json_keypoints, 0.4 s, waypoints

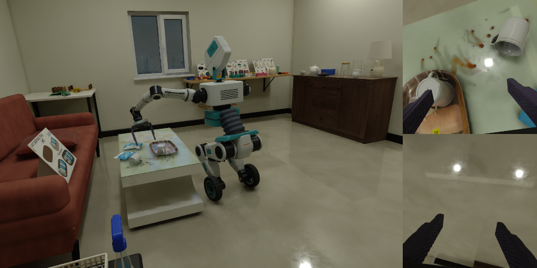R 422 -378 137, -35 -49 -80, 91 -37 -17, 90. L 162 627 117, -52 -6 -85, 21 96 -20, 128. Base. Camera -1614 1156 685, 83 -48 -28, -51 -86 -5
{"right": {"points": [464.1, -319.6, 232.8, 372.1, -357.7, 146.2, 472.5, -398.3, 127.1]}, "left": {"points": [225.0, 634.5, 219.0, 177.9, 697.8, 102.3, 146.6, 556.6, 131.6]}, "base": [0.0, 0.0, 0.000]}

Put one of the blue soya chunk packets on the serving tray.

{"right": {"points": [464.1, -319.7, 232.8, 372.0, -357.8, 146.2, 472.5, -398.4, 127.1]}, "left": {"points": [241.2, 690.6, 214.7, 247.3, 761.5, 93.3, 158.7, 645.5, 110.0]}, "base": [-0.2, 0.0, 0.000]}
